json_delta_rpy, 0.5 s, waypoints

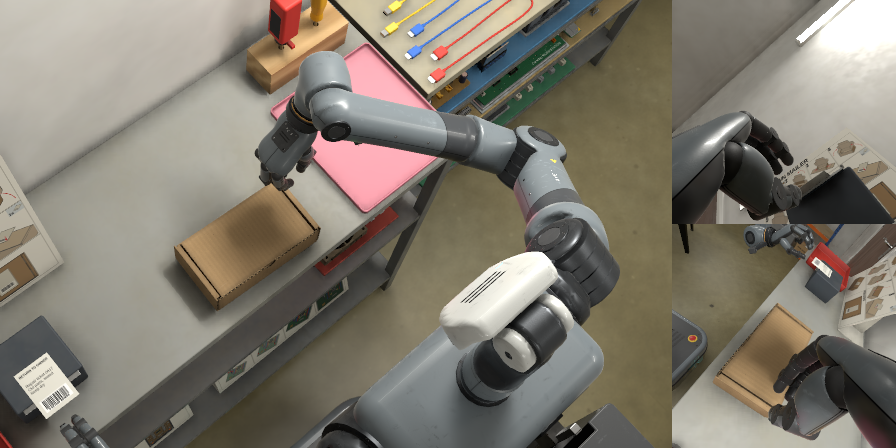R 503 -131 145, -2 -24 -97, 6 97 -24, 14, tips 17 32 124, 25 62 125, 6 62 124, -13 40 67. L 402 384 77, 100 0 -5, -5 1 -100, 23, tips 17 -27 124, 25 -67 124, 6 -67 125, -13 -40 67. Camera 49 386 1544, 22 -33 -92, -66 -74 11

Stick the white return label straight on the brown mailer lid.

{"right": {"position": {"x": 0.1, "y": 0.0, "z": -0.1}, "thumb": {"thumb_x": -0.2, "thumb_y": -0.1, "thumb_z": 0.3}, "index": {"index_x": 0.1, "index_y": -0.1, "index_z": 0.0}, "middle": {"middle_x": 0.0, "middle_y": 0.2, "middle_z": 0.1}, "ring": {"ring_x": 0.0, "ring_y": 0.0, "ring_z": 0.1}}, "left": {"position": {"x": 47.2, "y": -6.7, "z": -0.8}, "grip": 0.25, "thumb": {"thumb_x": 0.0, "thumb_y": -1.4, "thumb_z": 0.0}, "index": {"index_x": -0.2, "index_y": 1.0, "index_z": 0.0}, "middle": {"middle_x": 0.0, "middle_y": 1.5, "middle_z": 0.0}, "ring": {"ring_x": -0.1, "ring_y": 0.0, "ring_z": 0.1}}}
